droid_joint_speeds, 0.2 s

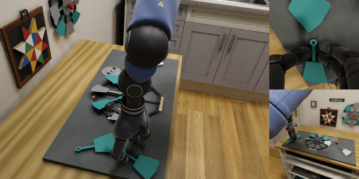R joints -45 137 28 124 -51 12 -51, 622 -349 41, 0 0 -100, -88 -48 1, 18, tips 0 -21 177, 15 20 178, -15 20 178. Torso joints 576. Base. Camera 804 35 609, -34 -72 -61, -92 38 7

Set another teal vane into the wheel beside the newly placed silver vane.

[-0.05, 0.01, -0.01, -0.01, 0.03, -0.04, 0.00, 0.88, 0.000, 0.000, 0.000, 0.000, 0.000, 0.000, 0.000, 0.000, 0.000, 0.000, 0.000, 0.000, 0.00]
